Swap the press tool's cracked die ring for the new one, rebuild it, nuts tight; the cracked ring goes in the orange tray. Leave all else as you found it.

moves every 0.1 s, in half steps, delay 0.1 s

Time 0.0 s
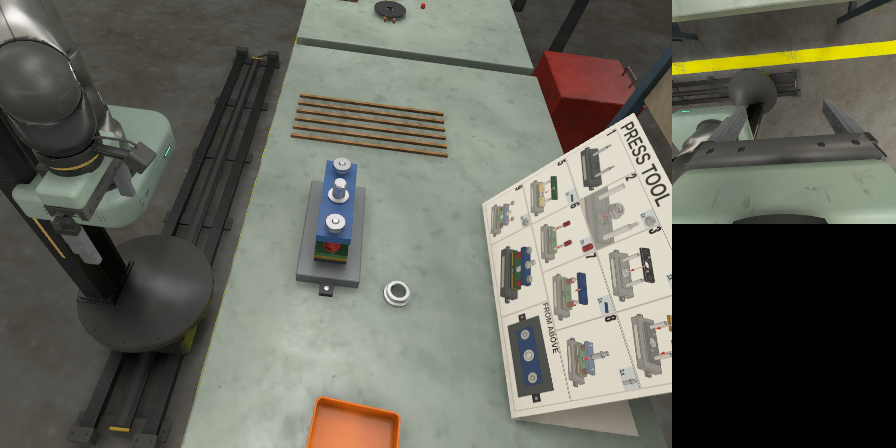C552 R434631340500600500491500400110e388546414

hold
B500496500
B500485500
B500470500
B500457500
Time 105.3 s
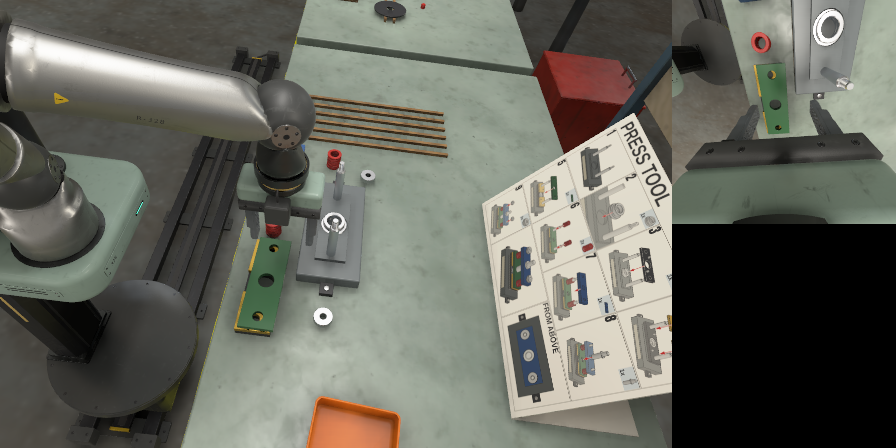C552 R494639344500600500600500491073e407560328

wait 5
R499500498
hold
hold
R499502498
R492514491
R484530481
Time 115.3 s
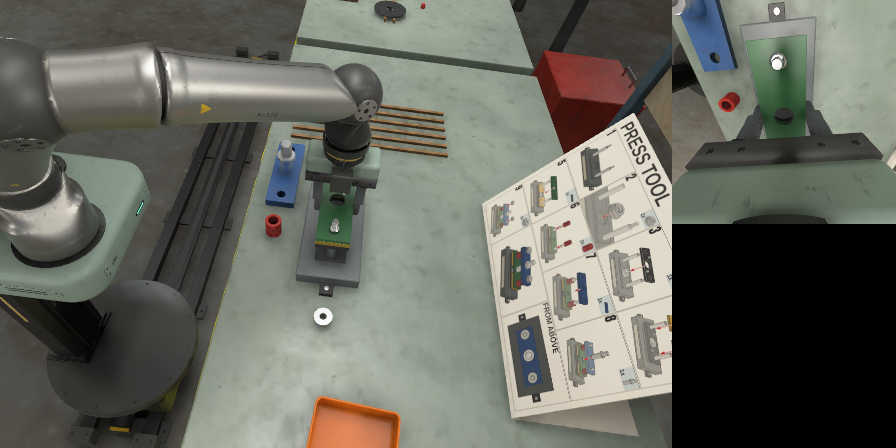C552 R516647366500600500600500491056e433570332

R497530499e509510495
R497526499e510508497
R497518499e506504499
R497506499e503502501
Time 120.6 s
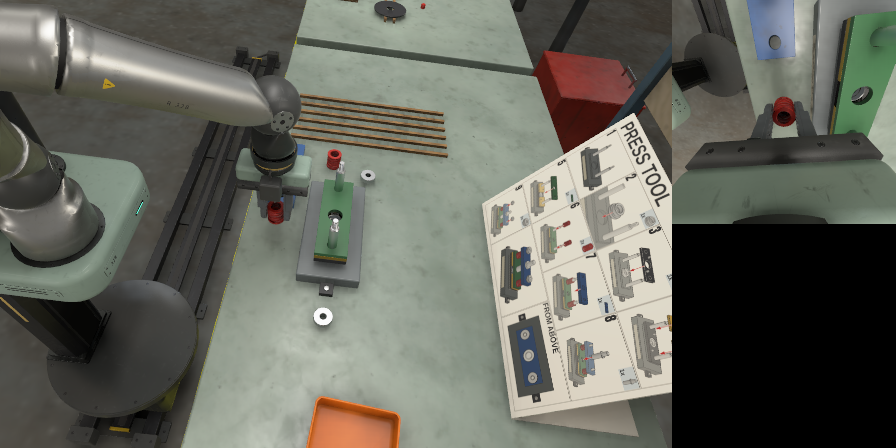C552 R490650365500600500600500491029e412558334

R556430465
R564438463
R568450458
R566460459
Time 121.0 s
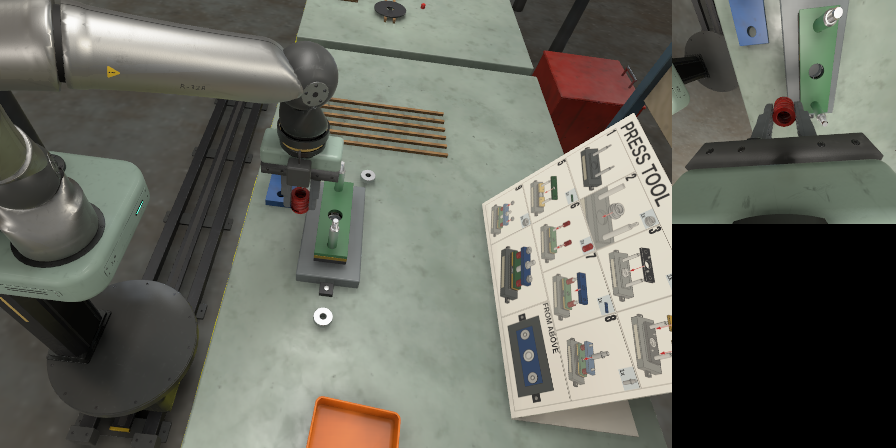C552 R502634358500600500600500492029e416561332

R553480467
R536498479
R519502489
hold
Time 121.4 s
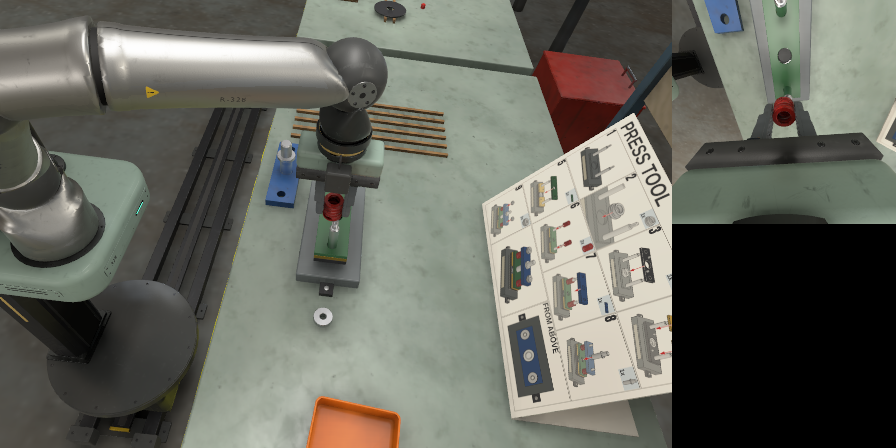C552 R513629351500600500600500492029e426567330

hold
hold
R500524500e503510489
R500546500
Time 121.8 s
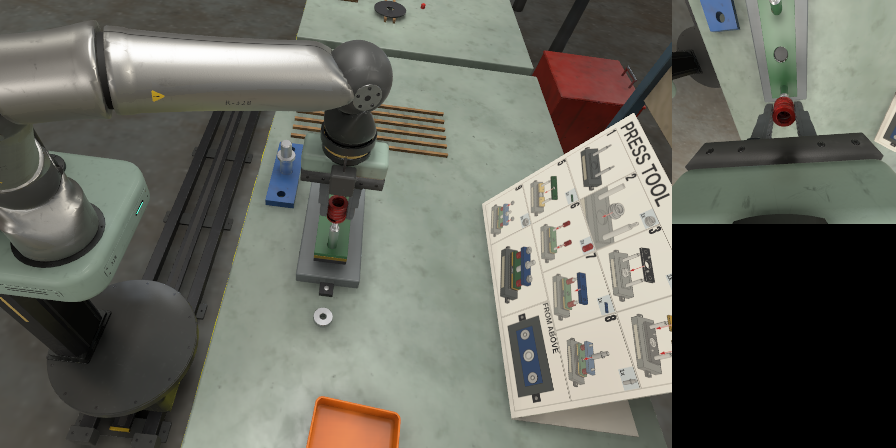C552 R514629350500600500600500491029e426567330

R500542500
R498528501
R500532500
R500540500
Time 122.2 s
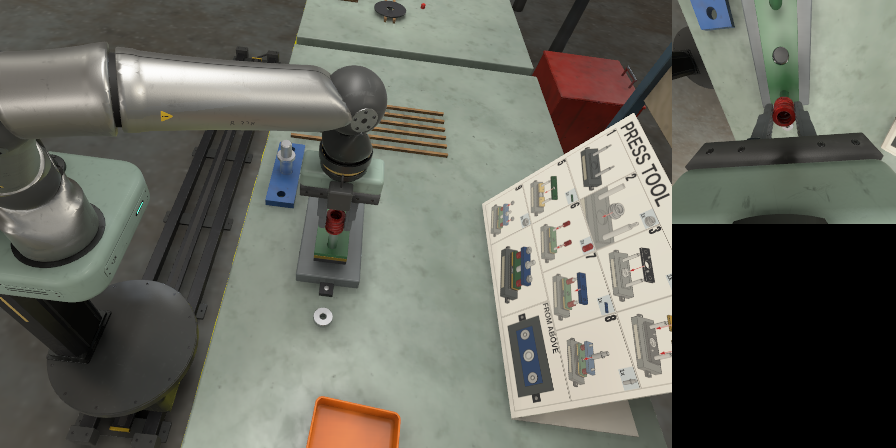C552 R514637350500600500600500492029e427569328

R500542500
R500540500
R500530500
R500516500
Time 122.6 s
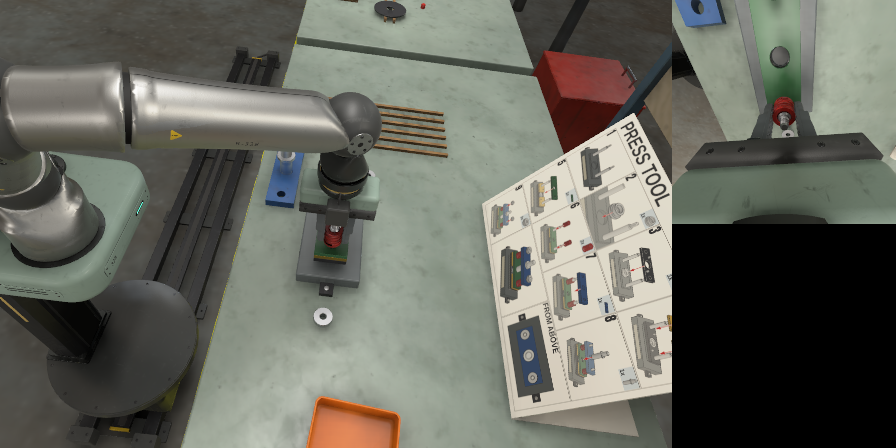C552 R514646350500600500600500491029e429571326

R500506500
hold
hold
R500502500500500500517
hold
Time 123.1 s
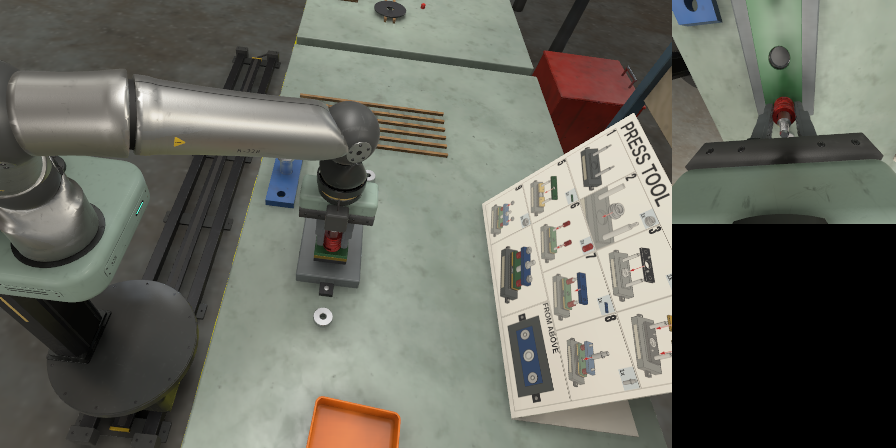C552 R514648350500600500600500491029e429571326

hold
hold
R500486500
R500462500
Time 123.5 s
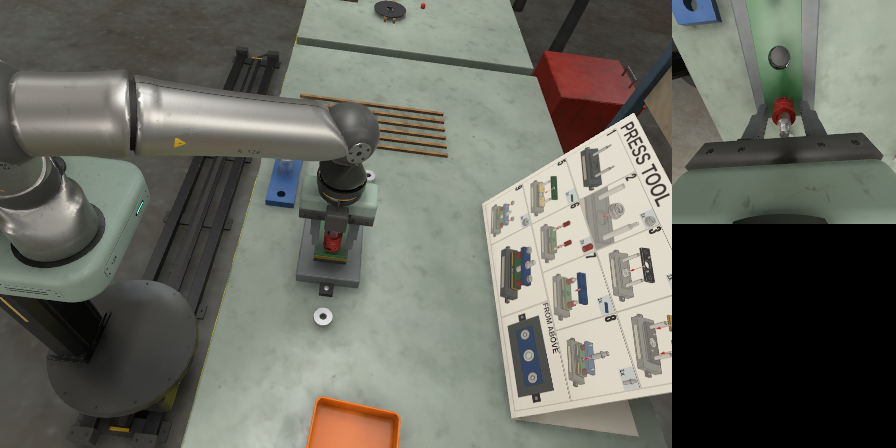C552 R514648350500600500600500492046e429571326

R499440505e491488508
R499426514
R502434538
R504458574
